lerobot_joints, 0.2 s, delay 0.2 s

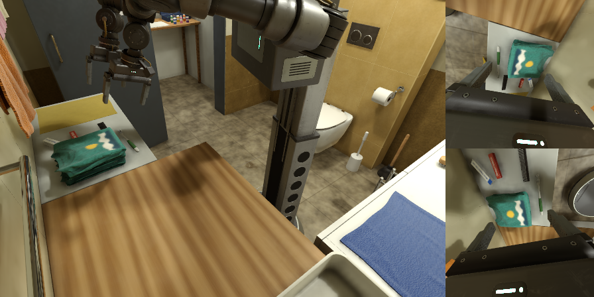R joints 109 28 -115 97 -54 3 49, 620 -171 1130, 29 22 -93, -88 -31 -35, 110. L joints 109 -3 -110 94 -71 -4 114, 561 -2 1131, 37 2 -93, 88 31 35, 110. Torso joints 875. Base. Camera 498 802 1513, -25 -75 -62, -95 32 0
{"right_j1.pos": 108.5, "right_j2.pos": 28.4, "right_j3.pos": -115.2, "right_j4.pos": 96.6, "right_j5.pos": -53.7, "right_j6.pos": 3.1, "right_j7.pos": 49.1, "right_grip.pos": 100, "left_j1.pos": 108.9, "left_j2.pos": -2.7, "left_j3.pos": -109.9, "left_j4.pos": 93.6, "left_j5.pos": -71.2, "left_j6.pos": -3.7, "left_j7.pos": 114.4, "left_grip.pos": 100, "t1.pos": 874.8, "forward.pos": 0.0, "left.pos": 0.0, "turn_left.pos": 0.0}

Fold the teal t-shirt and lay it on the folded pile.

{"right_j1.pos": 112.1, "right_j2.pos": 24.2, "right_j3.pos": -115.6, "right_j4.pos": 87.8, "right_j5.pos": -60.0, "right_j6.pos": 15.6, "right_j7.pos": 46.3, "right_grip.pos": 100, "left_j1.pos": 113.7, "left_j2.pos": -0.2, "left_j3.pos": -111.0, "left_j4.pos": 90.8, "left_j5.pos": -67.4, "left_j6.pos": 8.4, "left_j7.pos": 110.2, "left_grip.pos": 100, "t1.pos": 874.6, "forward.pos": 0.0, "left.pos": 0.0, "turn_left.pos": 0.0}
